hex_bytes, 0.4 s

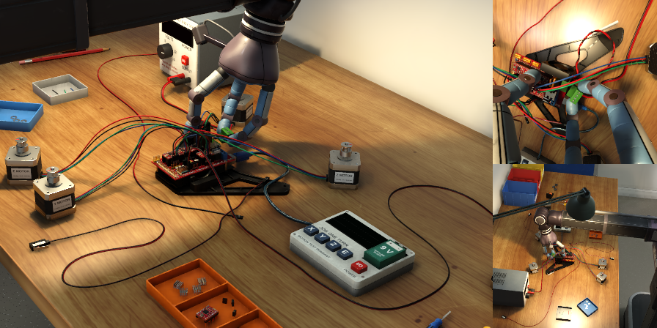R -5 543 1063, -26 96 -8, 84 27 46, 46, tips 0 -60 147, 17 4 149, -14 3 148. Camera 589, 2 49 87, 100 -4 0

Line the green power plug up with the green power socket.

7FE80F831800800800C90800800800800800800800800800
